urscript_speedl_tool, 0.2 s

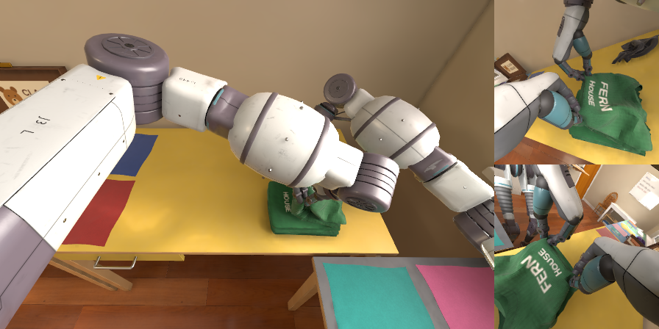R 171 515 465, 0 100 0, -88 0 -47, 0, tips 25 49 153, 29 71 154, 7 62 155. L 172 513 330, 1 100 0, 52 0 -85, 0, tips 21 -49 154, 28 -69 154, 7 -65 155. Base. Head 0 48. Camera 1423, 0 74 67, 100 0 0

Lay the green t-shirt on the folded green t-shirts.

speedl(in_tool([-0.020, 0.044, 0.043, 0.00, 0.01, -0.06]), a=5) # right
rq_move(255) # right
set_thumb([0.000, 0.000, 0.000]) # right
set_index([0.000, 0.000, 0.000]) # right
set_middle([0.000, 0.000, 0.000]) # right
speedl(in_tool([-0.041, -0.025, 0.045, -0.02, -0.01, -0.07]), a=5) # left
rq_move(255) # left
set_thumb([0.000, 0.000, 0.000]) # left
set_index([0.000, 0.000, 0.000]) # left
set_middle([0.000, 0.000, 0.000]) # left
set_base([0.000, 0.000, 0.00])
set_head([0.00, 0.00])
